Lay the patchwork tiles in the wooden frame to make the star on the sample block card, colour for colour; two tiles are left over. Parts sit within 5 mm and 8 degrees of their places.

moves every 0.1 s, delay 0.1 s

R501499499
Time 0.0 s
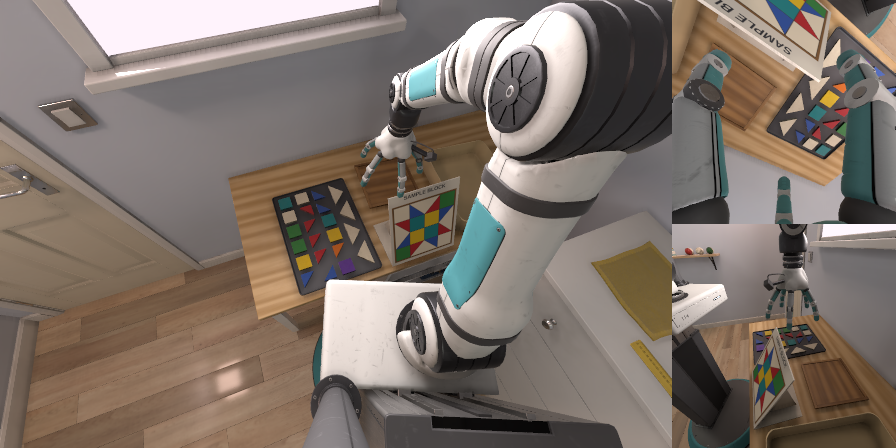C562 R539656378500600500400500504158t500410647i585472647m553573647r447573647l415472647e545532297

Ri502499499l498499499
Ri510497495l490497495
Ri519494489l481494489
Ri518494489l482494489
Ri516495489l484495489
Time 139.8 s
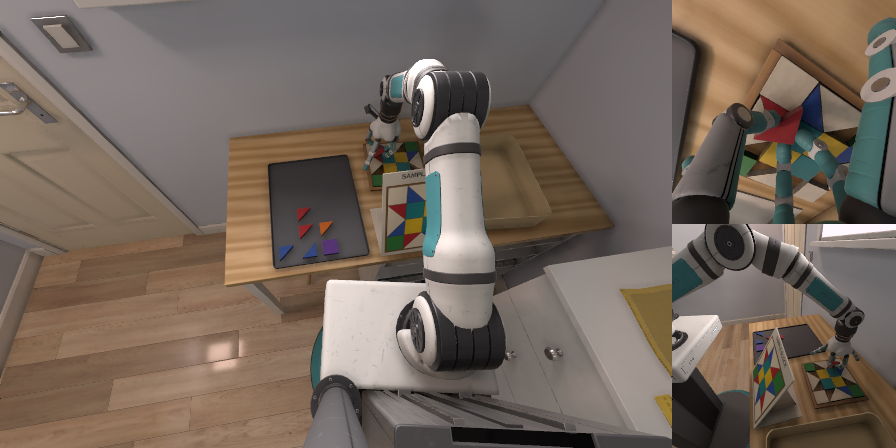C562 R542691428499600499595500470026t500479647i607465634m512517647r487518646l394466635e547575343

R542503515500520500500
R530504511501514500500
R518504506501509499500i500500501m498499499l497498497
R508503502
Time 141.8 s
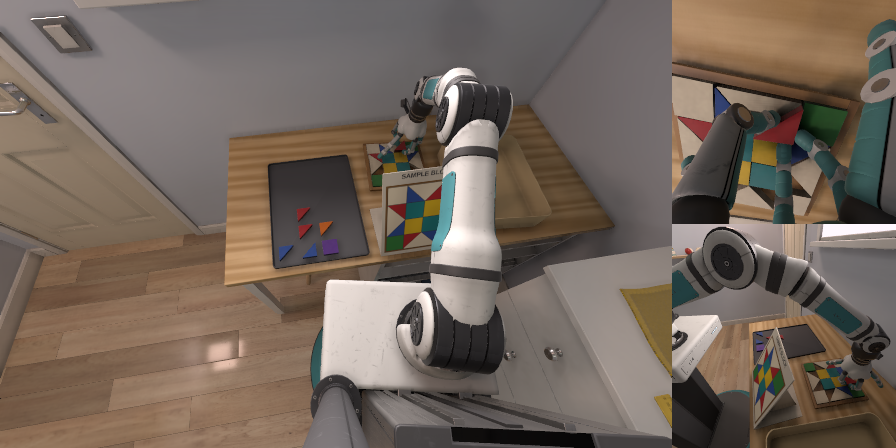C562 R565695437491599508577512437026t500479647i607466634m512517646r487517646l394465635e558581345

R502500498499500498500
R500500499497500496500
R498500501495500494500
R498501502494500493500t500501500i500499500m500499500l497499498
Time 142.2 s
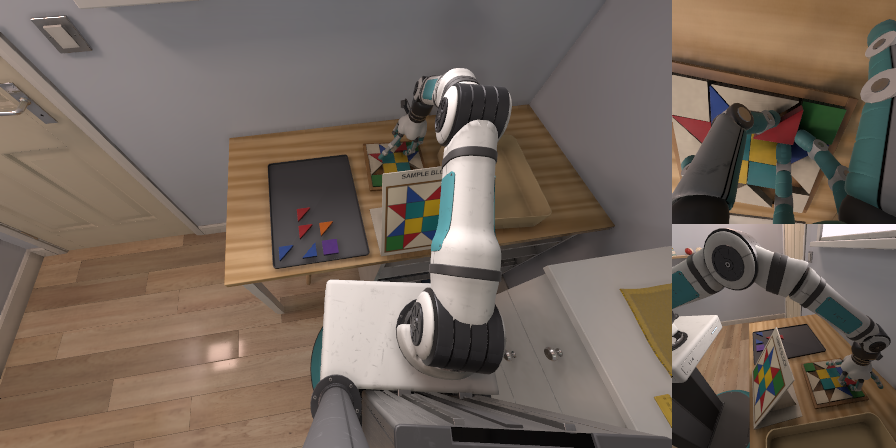C562 R565695436495600505577507437026t500479647i607466634m512517646r487517646l394465635e558581345

Ri500499500r501500500l499500499
R499500499t500499500i500501500m501500500r500501500l501500500
R500500498500500500500i500501500m500501500l501500501
Rt500498500m500501500r499501500
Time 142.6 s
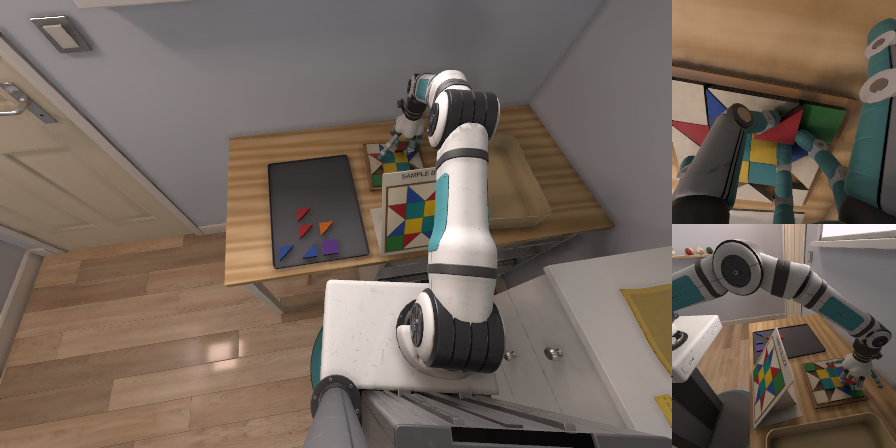C562 R565695437500600500577500436027t500479647i607466634m513517647r487518646l394465635e556585346

Rt500498500m501502500r499501500
Rt500497500m501502500r498502500
Rm501502500
Rm501502500
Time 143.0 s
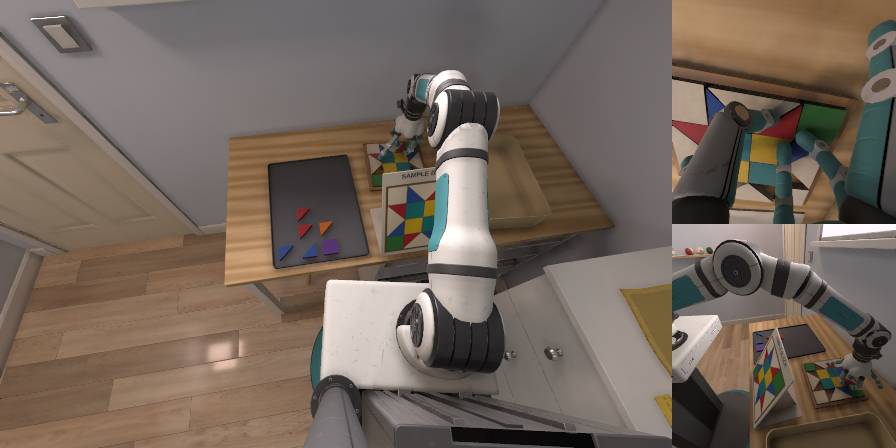C562 R565695437500600500577500436030t500477646i607466634m513518646r486519646l394465635e556585346

Rm501502500
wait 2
R501496499t500498501
R500492499500499500500t500499501i506497495m500499501r500500501l493498494
R496489496500495500500t500501500i505497496m500499500r501500500l494499495
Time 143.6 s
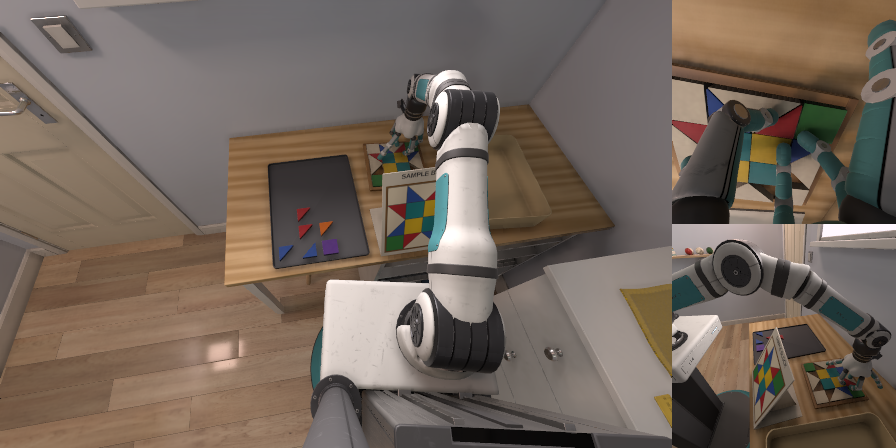C562 R565695436500600500577500436033t500476646i607466634m514520646r485520646l394465635e556585346

R489490491500490500500t500502499i502498498r501499500l496499496
R478491483500479500500i501499499l497499497
R468492475500469500500i501500499
R459493469500460500500
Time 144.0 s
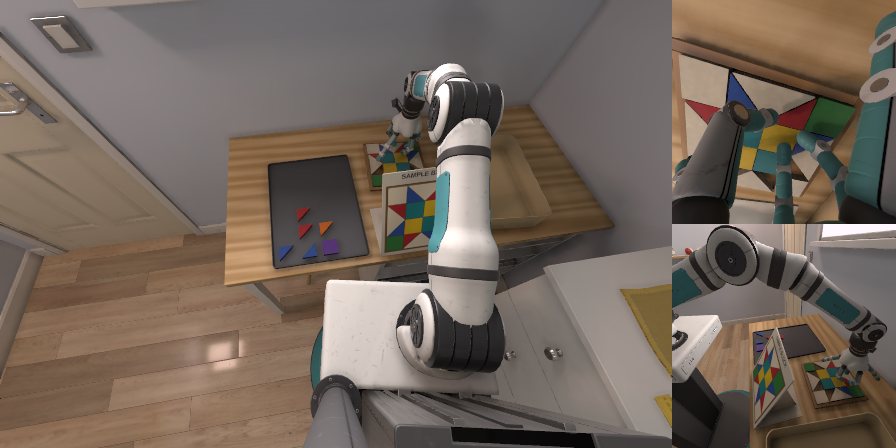C562 R560691433500600500587500451031t500477646i611464631m514519646r486520646l389464631e553578344

R454494465500455500500
R452495463500453500500
R452496463499453500500
R452497463499453500500
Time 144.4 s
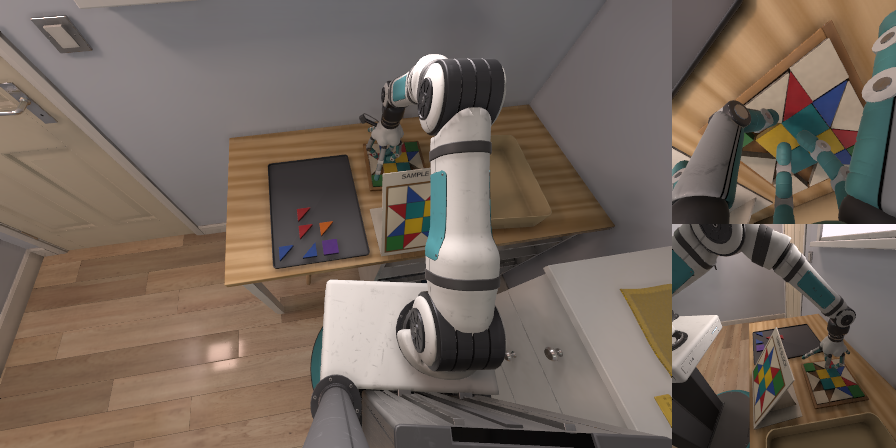C562 R540689419500600501599499513031t500477646i613464629m514519646r486519646l388463629e544565337

R452497463499452501500
R452498462499452501500
R452499463500453500500
R452500463500453500500
